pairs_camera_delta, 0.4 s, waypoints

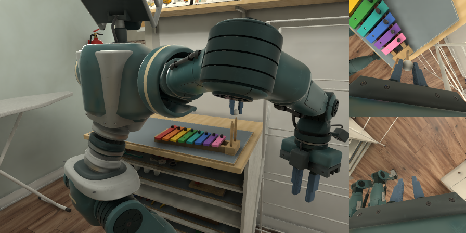R 298 176 555, 2 96 29, 49 24 -84, 23. L 264 -22 1026, 2 96 28, 98 -7 17, 26. Base. Camera 460, -2 -96 -29

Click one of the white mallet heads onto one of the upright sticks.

R: position x=+0 y=+0 z=+0 | L: position x=+2 y=+11 z=+0 rotation rx=+0.1 ry=+0.0 rz=+0.0 grip=-9 | base forward=+0 left=+0 turn_left=+0.0
